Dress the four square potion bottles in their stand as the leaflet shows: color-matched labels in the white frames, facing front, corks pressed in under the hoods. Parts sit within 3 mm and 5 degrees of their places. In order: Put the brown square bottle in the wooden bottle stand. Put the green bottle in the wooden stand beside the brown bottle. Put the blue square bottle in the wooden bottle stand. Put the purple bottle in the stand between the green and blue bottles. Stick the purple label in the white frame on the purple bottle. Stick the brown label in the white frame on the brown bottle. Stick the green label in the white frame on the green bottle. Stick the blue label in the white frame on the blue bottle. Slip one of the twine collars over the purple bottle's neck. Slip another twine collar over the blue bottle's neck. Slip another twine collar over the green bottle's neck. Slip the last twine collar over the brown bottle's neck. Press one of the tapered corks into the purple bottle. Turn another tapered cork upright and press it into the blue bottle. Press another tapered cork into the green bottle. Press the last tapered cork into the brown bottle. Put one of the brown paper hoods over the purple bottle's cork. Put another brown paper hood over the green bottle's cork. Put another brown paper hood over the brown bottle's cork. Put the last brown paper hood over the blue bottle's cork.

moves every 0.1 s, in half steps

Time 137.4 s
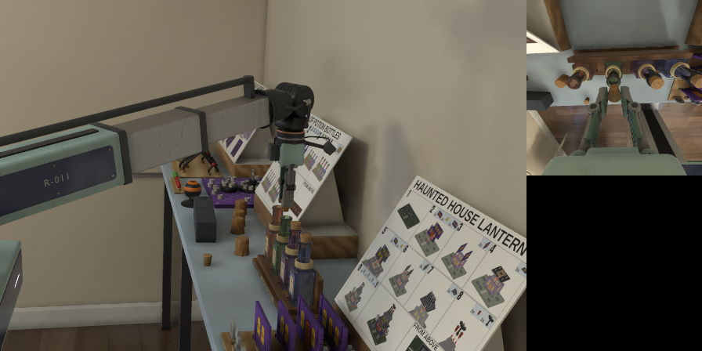C514 R520603612500600500522500402021e503549595

hold
hold
hold
R500504500
R500510500
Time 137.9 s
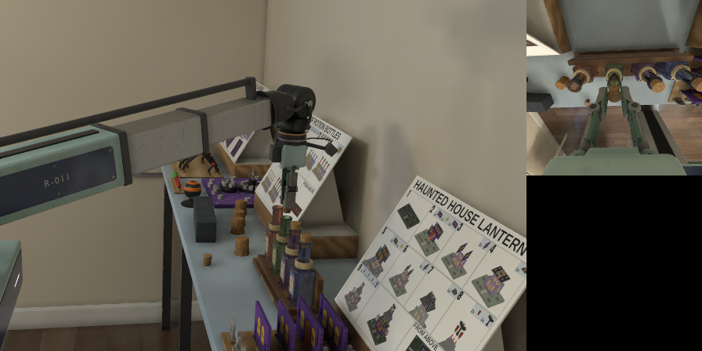C514 R521603613500600500522500402021e504550595

R500518500
R500526500
R500530500
R500532500
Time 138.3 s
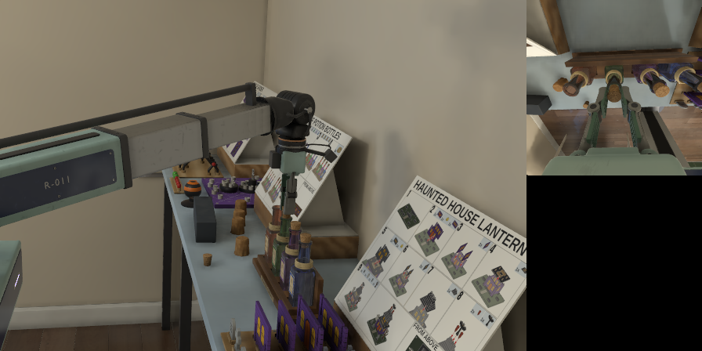C514 R521607613500600500522500402021e504553595

R500528500
R500522500
R500518500
R500520500
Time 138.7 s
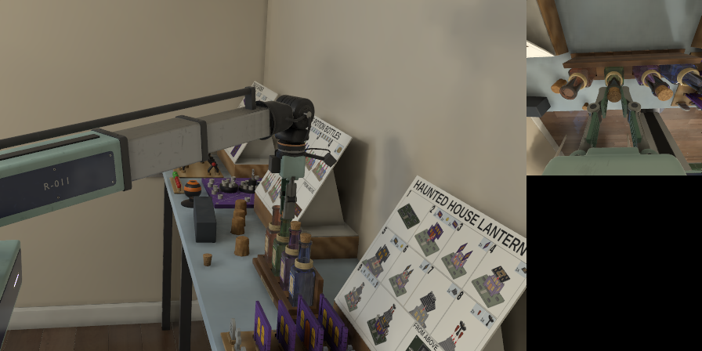C514 R521609613500600500522500402021e504555595

hold
hold
R500510500500500500516
R500502500
R500500500
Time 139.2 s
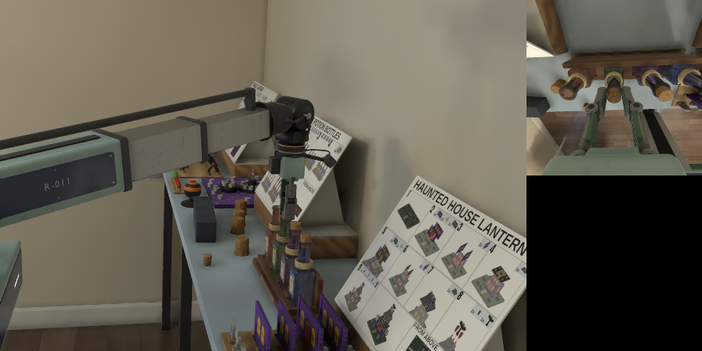C514 R521610613500600500522500402034e503556595

hold
hold
hold
hold
hold
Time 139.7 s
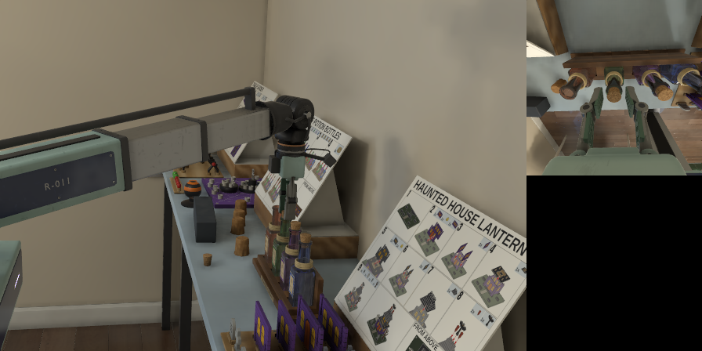C514 R521609612500600500522500402037e503555595

hold
R499484501
R492466503
R471456511
R443460524
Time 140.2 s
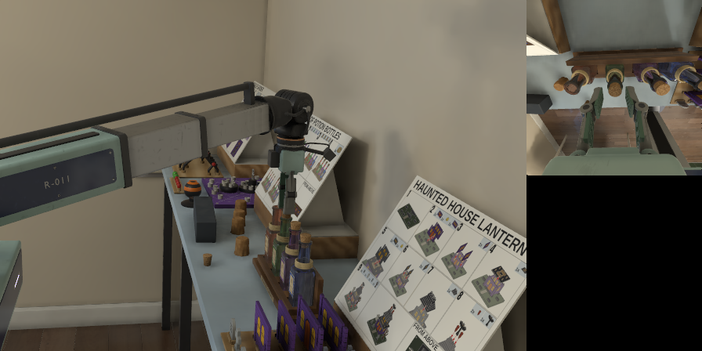C514 R520605613500600500522500402037e502551595

R413490540
R390522554
R377556559
R374576562
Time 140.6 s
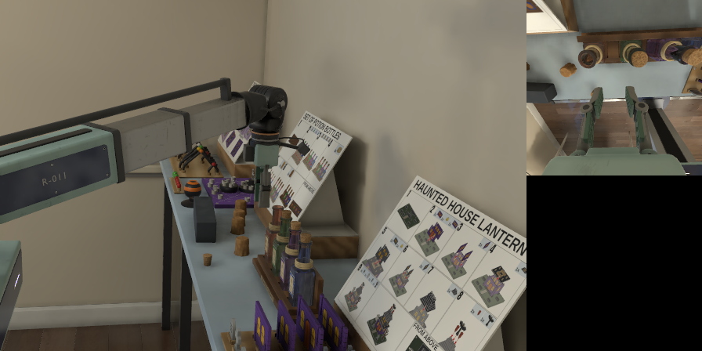C514 R503606621500600500522500402037e487553601

R379590560
R384598557
R394604552
R408604546
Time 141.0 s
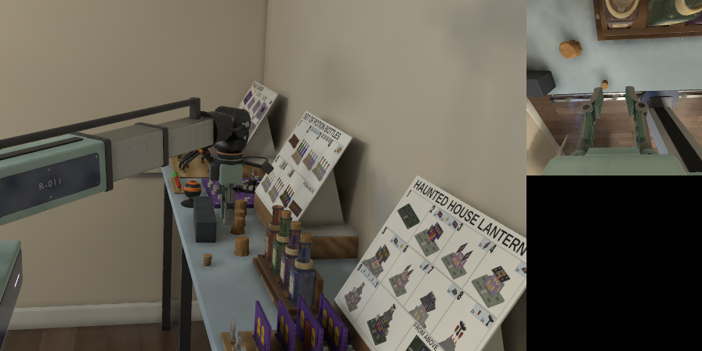C514 R484622630501600500522500402037e470566609

R434590532
R460570521
R482540508
hold
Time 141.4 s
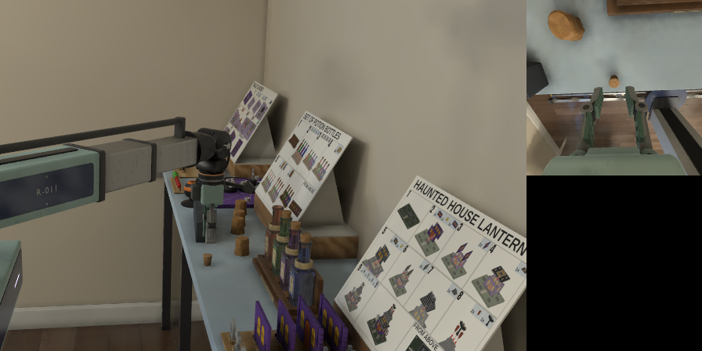C514 R475635634500600500522500402037e462577613

hold
hold
hold
R500512500
R500528500
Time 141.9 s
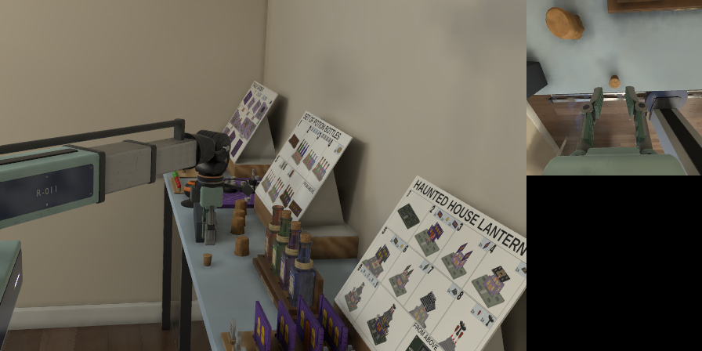C514 R475636634500600500522500402037e462578613

R500548500
R500560500
R500554500
R500540500
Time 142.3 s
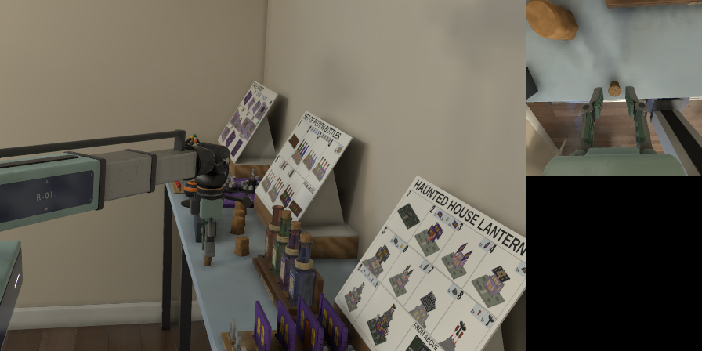C514 R475644634500600500522500402037e462585613

R500522500
hold
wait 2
R500500500500500500473
hold
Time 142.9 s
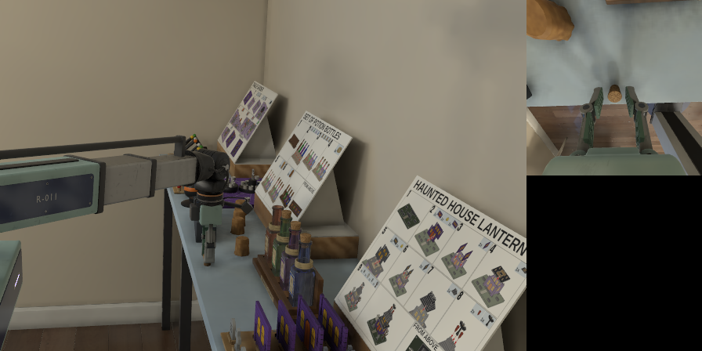C514 R475647634500600500522500402037e462588613

hold
hold
hold
hold
R500498500
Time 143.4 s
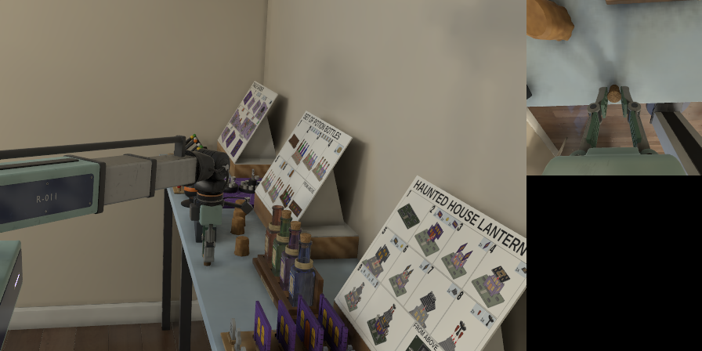C514 R475647634500600500522500402021e462588613

R501486499
R506466500
R523434499
R542406498
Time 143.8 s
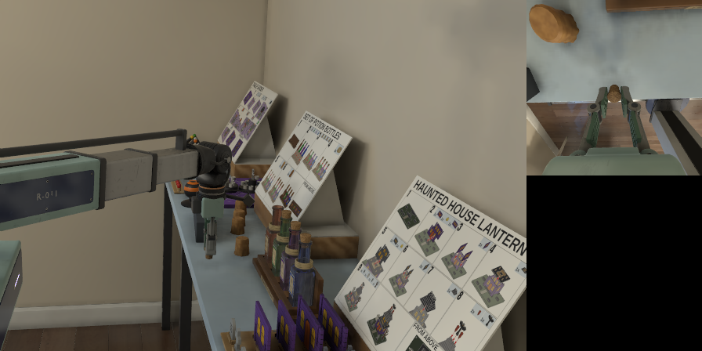C514 R477640634500600500522500402021e463584613

R565388496499500501500
R582380496
R593380495
R600384493
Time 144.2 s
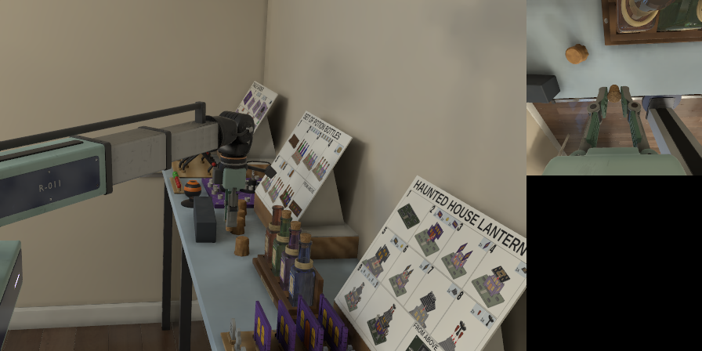C514 R490621634499600500522500402021e474567613

R606388493
R610394494
R610410494
R602434494
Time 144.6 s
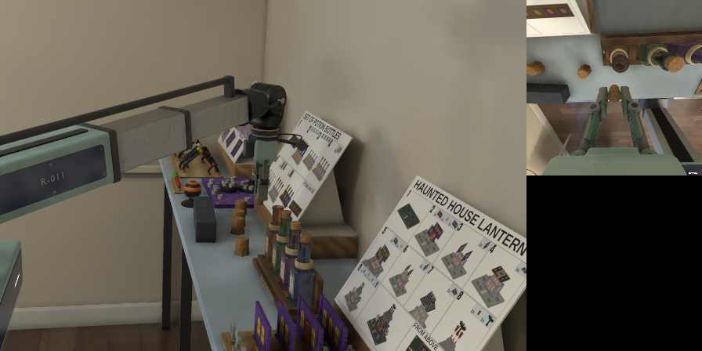C514 R508604633499600500522500402021e491552613

R579470496
R554500497
R527512500
hold
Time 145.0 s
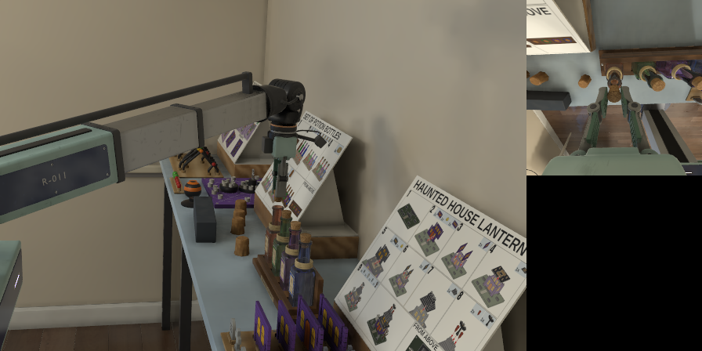C514 R517603633499600500522500402021e501549614

hold
hold
R501504499
R500510497
R500518497
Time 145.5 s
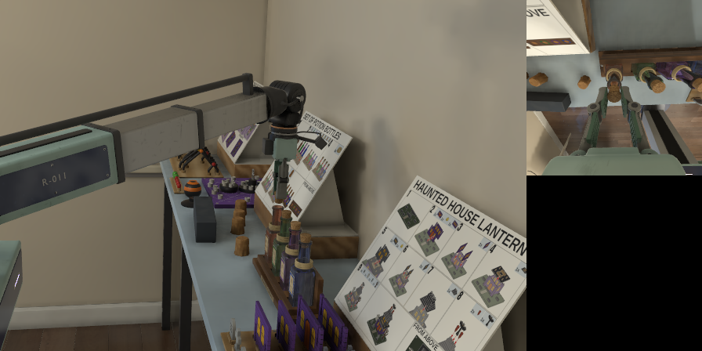C514 R517604632500600500522500402021e501550614

R499526499
R500530500
R500532500
R500528500
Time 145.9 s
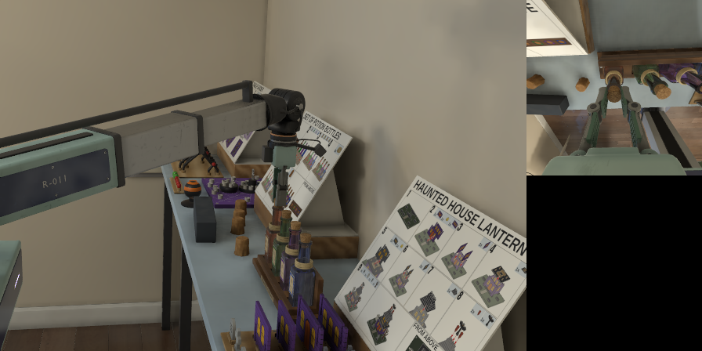C514 R517609632500600500522500402021e501554613

R500522500
R500518500
R500520500500500500500
hold
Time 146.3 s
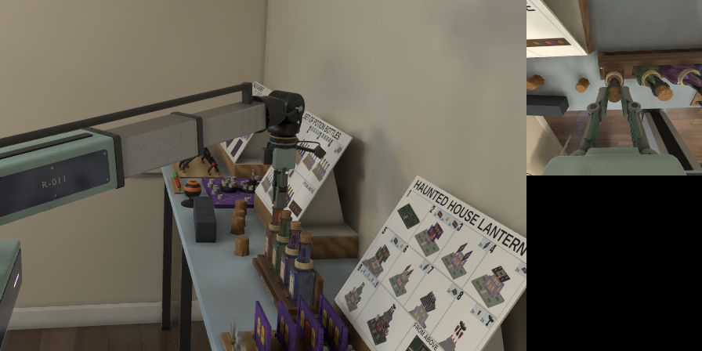C514 R517609632500600500522500402021e501555613

R500518500
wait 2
R500508500500500500516
R500502500
R500500500
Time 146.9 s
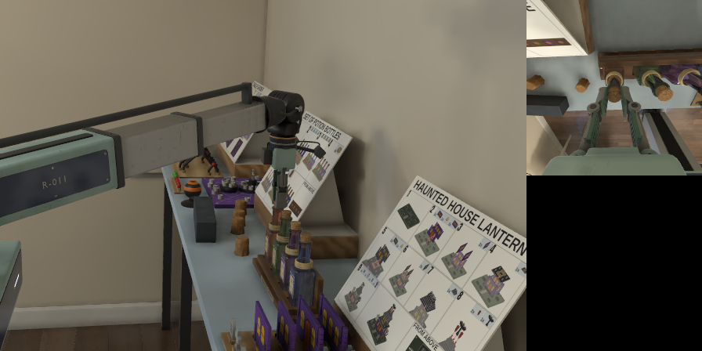C514 R517610632500600501522501402026e501555613

hold
hold
hold
hold
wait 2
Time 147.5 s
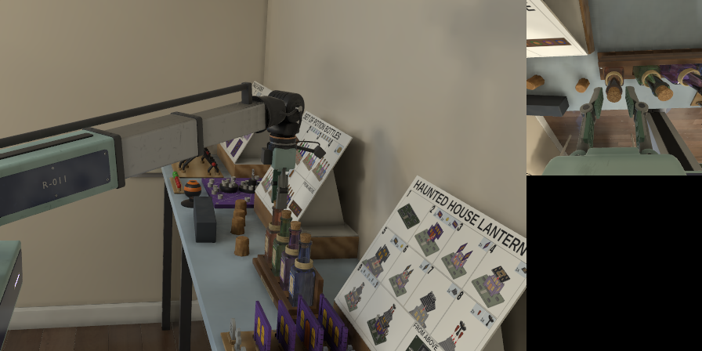C514 R517609632500600501522500402037e500555613

R499484501500500500516
R490470505
R470462516499504501500
R447468533
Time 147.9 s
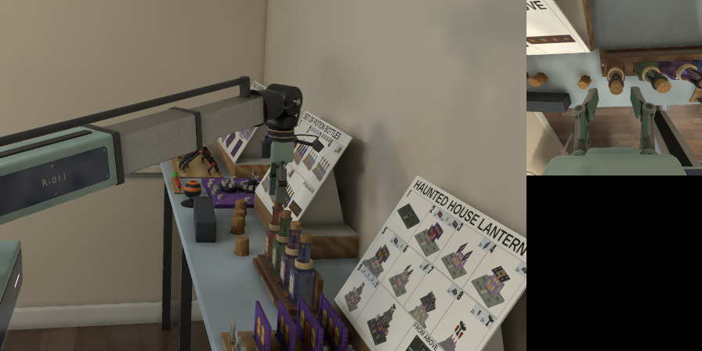C514 R514605633500600500521500402053e499552614

R429500555499504501500
R422534572
R429574582
R439600585
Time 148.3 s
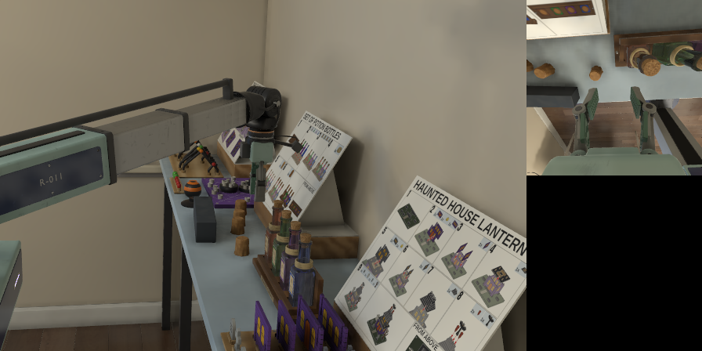C514 R502611645500600500520500402053e489554623

R452614580500498500500
R464616570500496500500
R476596551
R486570530
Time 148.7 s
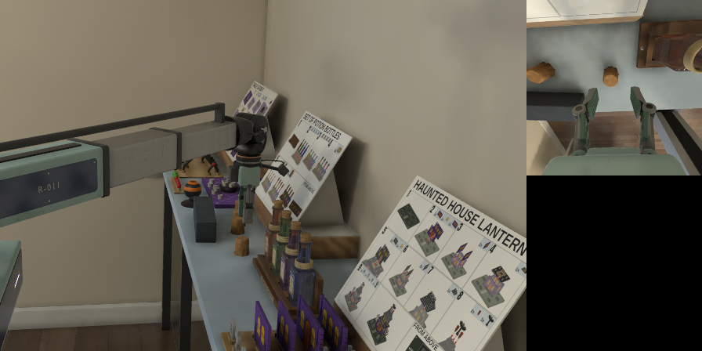C514 R496629656500600499521499402053e483570634

R494540516
R497518506
hold
hold
hold
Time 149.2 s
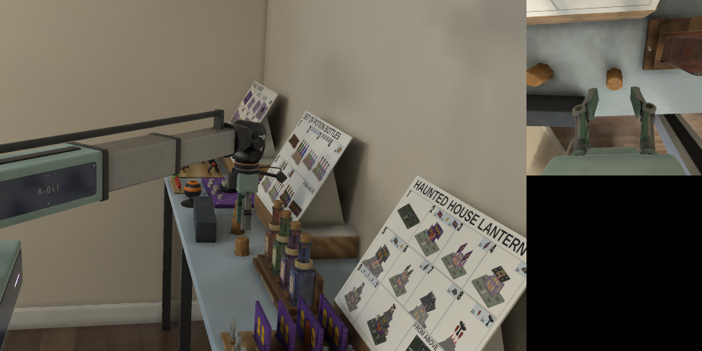C514 R496632657500600500521500402053e483575636

R500508500
R500518500
R500536500
R500550500
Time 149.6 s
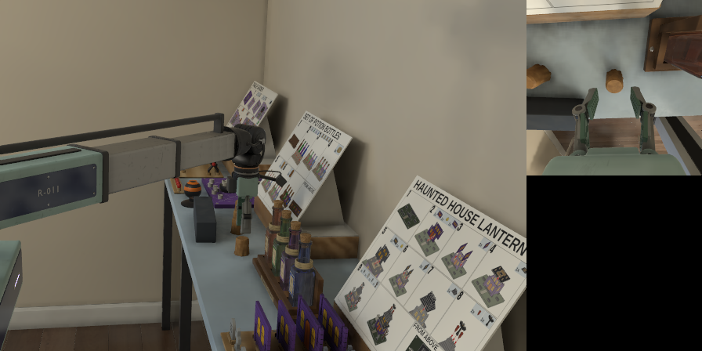C514 R496636657500600500521500402053e483577636

R500556500
R500554500
R500542500
R500526500
